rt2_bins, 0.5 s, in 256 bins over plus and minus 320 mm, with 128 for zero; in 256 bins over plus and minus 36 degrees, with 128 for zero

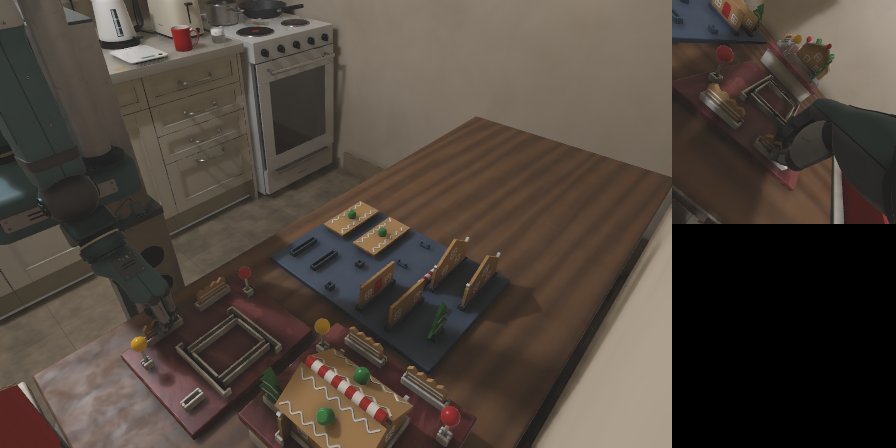R -2 425 907, 0 5 -100, -12 99 5, 3, tips 15 36 124, 24 54 125, 7 53 126. Base. Camera 122 946 1456, -57 -56 -61, -70 71 0

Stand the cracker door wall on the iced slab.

0 128 128 128 128 129 129 202 128 125 128 128 132 128 128 132 128 128 128 128
